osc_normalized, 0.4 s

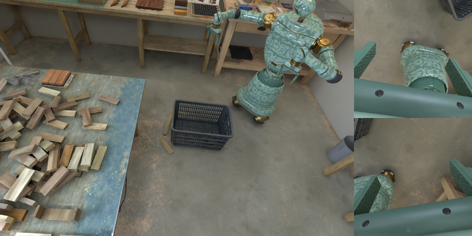R 471 -535 858, 0 0 -100, -2 -100 0, 110. L 460 213 913, 0 0 -100, 1 -100 0, 110. Base. Camera 1916 504 1788, -46 -43 -78, -76 64 10

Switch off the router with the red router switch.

[0.000, 0.000, 0.000, 0.000, 0.000, 0.000, -1.00, 0.000, 0.000, 0.000, 0.000, 0.000, 0.000, -1.00, 0.141, 0.197, -0.027]
